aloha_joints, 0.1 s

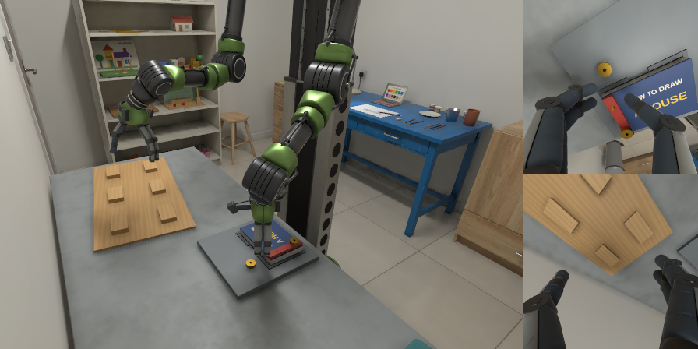R joints -13 8 90 -39 -78 -100, 579 -174 223, 19 5 -98, -47 88 -5, 122, tips 0 -70 146, 12 69 147, -12 69 147. L joints 13 17 54 21 -106 31, 483 273 81, 0 0 -100, -71 -70 0, 38, tips 0 28 146, 12 -27 146, -12 -27 147. Torso joints 834. Base. Camera 957 701 611, -65 -60 -46, -69 73 2
[0.220, 0.303, 0.948, 0.358, -1.846, 0.549, 0.30, 0.000, 0.028, 0.146, 0.012, -0.027, 0.146, -0.012, -0.027, 0.147, -0.229, 0.134, 1.577, -0.684, -1.356, -1.743, 0.97, 0.000, -0.070, 0.146, 0.012, 0.069, 0.147, -0.012, 0.069, 0.147, 0.834, 0.000, 0.000, 0.000]

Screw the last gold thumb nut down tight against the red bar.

[0.261, 0.250, 1.018, 0.601, -1.633, 0.987, 0.30, 0.000, 0.028, 0.146, 0.012, -0.027, 0.146, -0.012, -0.027, 0.147, -0.229, 0.134, 1.578, -0.684, -1.356, -1.743, 0.97, 0.000, -0.069, 0.146, 0.012, 0.068, 0.147, -0.012, 0.069, 0.147, 0.834, 0.000, 0.000, 0.000]
